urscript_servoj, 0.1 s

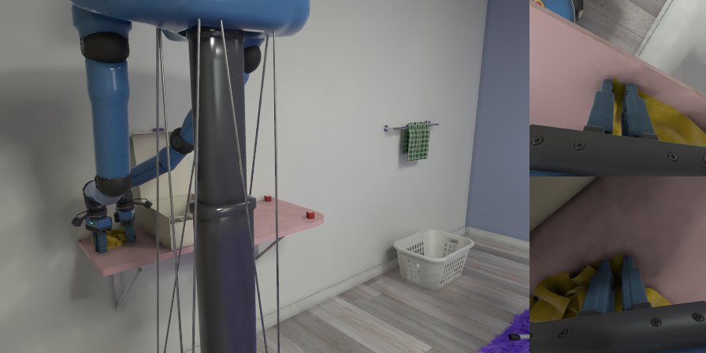R joints -38 34 30 -2 -68 -28, 470 79 14, -3 -7 -100, -92 38 0, 15. L joints -2 2 78 0 -80 -70, 438 201 13, 0 0 -100, 96 30 0, 15. Torso joints 824. Base. Camera -977 507 556, 78 -59 -21, -61 -79 -1
servoj([-0.6641, 0.5938, 0.5292, -0.0416, -1.1889, -0.4948]) # right
rq_move(216) # right
servoj([-0.0399, 0.0405, 1.3599, -0.0005, -1.4004, -1.2304]) # left
rq_move(214) # left
set_torso([0.824])
set_base([0.000, 0.000, 0.0000])

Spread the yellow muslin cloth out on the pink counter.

servoj([-0.6619, 0.6171, 0.4807, -0.0435, -1.1703, -0.4956]) # right
rq_move(221) # right
servoj([-0.0370, 0.0472, 1.3484, -0.0005, -1.3964, -1.2334]) # left
rq_move(218) # left
